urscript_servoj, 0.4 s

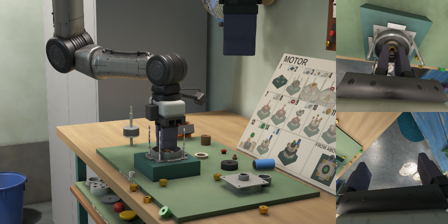R joints 52 61 -60 122 73 -95 55, 419 -300 361, 0 0 -100, 0 -100 0, 94. L joints -12 24 -28 113 15 -91 64, 272 196 85, 0 0 -100, 51 -86 0, 15. Torso joints 590. Base. Camera 400 -1014 418, -10 97 -21, 99 10 0
servoj([0.9034, 1.0703, -1.0510, 2.1295, 1.2695, -1.6591, 0.9644]) # right
rq_move(0) # right
servoj([-0.2046, 0.4112, -0.4891, 1.9803, 0.2568, -1.5944, 1.1217]) # left
rq_move(214) # left
set_torso([0.590])
set_base([0.000, 0.000, 0.0000])

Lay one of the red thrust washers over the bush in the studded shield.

servoj([-0.2068, 0.4095, -0.4900, 1.9681, 0.2545, -1.5794, 1.1194]) # left
rq_move(222) # left
